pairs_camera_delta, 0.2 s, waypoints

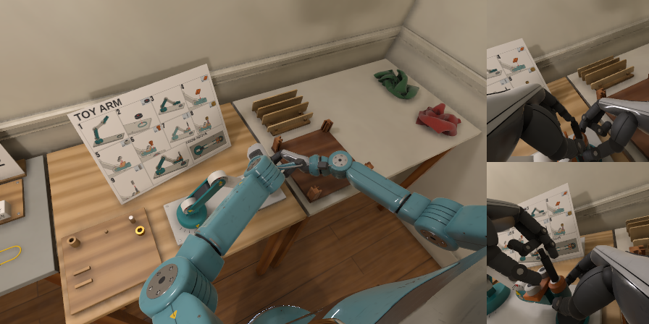R 76 40 844, -81 58 11, -46 -74 50, 11, tips 15 28 124, 15 63 125, 7 45 63. L 69 10 792, 30 35 89, 45 77 -46, 22, tips 15 -22 125, 15 -73 126, 6 -44 73. Base. Camera 771, 7 -59 -81

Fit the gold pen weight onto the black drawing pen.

R: position x=+0 y=+0 z=+0 grip=-11 thumb thumb_x=+1 thumb_y=+14 thumb_z=-4 index index_x=+2 index_y=-12 index_z=-4 middle middle_x=+0 middle_y=+0 middle_z=+0 | L: position x=-6 y=+6 z=-25 rotation rx=+0.1 ry=-0.9 rz=-1.2 grip=+1 thumb thumb_x=+0 thumb_y=-1 thumb_z=+0 index index_x=+0 index_y=+0 index_z=+0 middle middle_x=+0 middle_y=+0 middle_z=+1 | base forward=+0 left=+0 turn_left=+0.0
